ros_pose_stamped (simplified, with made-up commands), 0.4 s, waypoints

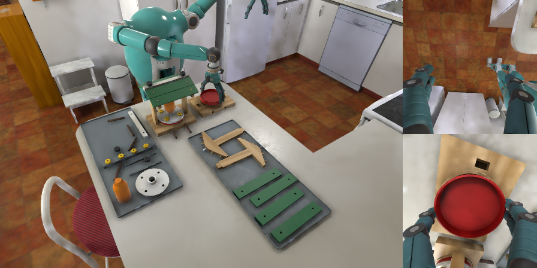R 562 65 62, 0 -1 -100, 95 31 0, 120, tips 0 -69 146, 12 68 147, -12 68 147. L 336 518 340, 0 0 -100, 0 -100 0, 126, tips 0 75 145, 12 -74 147, -12 -74 147. Base. Camera 1523 -589 874, -62 38 -69, 52 85 0
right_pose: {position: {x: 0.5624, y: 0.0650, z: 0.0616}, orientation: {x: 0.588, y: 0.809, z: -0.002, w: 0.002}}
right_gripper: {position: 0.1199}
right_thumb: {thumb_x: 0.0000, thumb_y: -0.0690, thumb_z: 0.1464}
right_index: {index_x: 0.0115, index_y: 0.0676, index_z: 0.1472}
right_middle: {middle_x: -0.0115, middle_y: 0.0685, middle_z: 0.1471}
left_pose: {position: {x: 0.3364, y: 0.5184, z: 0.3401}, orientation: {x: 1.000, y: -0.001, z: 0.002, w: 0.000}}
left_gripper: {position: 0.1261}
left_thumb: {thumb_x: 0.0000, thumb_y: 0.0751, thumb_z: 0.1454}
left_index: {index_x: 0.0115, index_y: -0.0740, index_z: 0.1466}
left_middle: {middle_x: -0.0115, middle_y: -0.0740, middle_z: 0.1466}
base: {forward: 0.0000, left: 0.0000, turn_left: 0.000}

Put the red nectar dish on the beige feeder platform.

right_pose: {position: {x: 0.5613, y: 0.0659, z: 0.0491}, orientation: {x: 0.589, y: 0.808, z: -0.002, w: 0.000}}
right_gripper: {position: 0.1051}
right_thumb: {thumb_x: 0.0000, thumb_y: -0.0518, thumb_z: 0.1498}
right_index: {index_x: 0.0115, index_y: 0.0550, index_z: 0.1505}
right_middle: {middle_x: -0.0115, middle_y: 0.0539, middle_z: 0.1503}
left_pose: {position: {x: 0.3363, y: 0.5186, z: 0.3399}, orientation: {x: 1.000, y: -0.001, z: 0.002, w: 0.000}}
base: {forward: 0.0001, left: -0.0001, turn_left: 0.000}
